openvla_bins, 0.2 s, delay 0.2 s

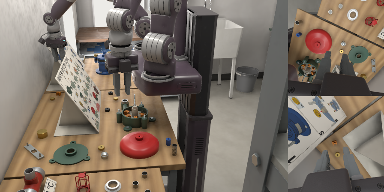R -450 -197 1546, 4 86 52, 94 14 -31, 31. L -70 -17 932, -1 90 43, -94 15 -32, 23. Base. Camera 1545, -1 -90 -43

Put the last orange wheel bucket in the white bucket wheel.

125 154 132 128 128 128 85 128 128 128 128 128 128 63 128 128 128
